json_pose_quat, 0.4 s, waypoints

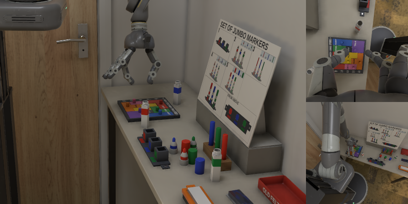R 428 117 151, 3 -35 -94, -98 -21 5, 47, tips 0 -36 176, 30 122 159, 0 34 178, -30 125 157. Base. Camera 328 -1582 691, 8 93 -35, 100 -8 3
{"arm": {"position": [0.428, 0.117, 0.151], "rotation": [0.129, 0.769, -0.614, 0.120], "gripper": 0.047, "thumb": [0.000, -0.036, 0.176], "index": [0.030, 0.122, 0.159], "middle": [0.000, 0.034, 0.178], "ring": [-0.030, 0.125, 0.157]}, "base": [0.000, 0.000, 0.000]}

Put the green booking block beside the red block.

{"done": true}
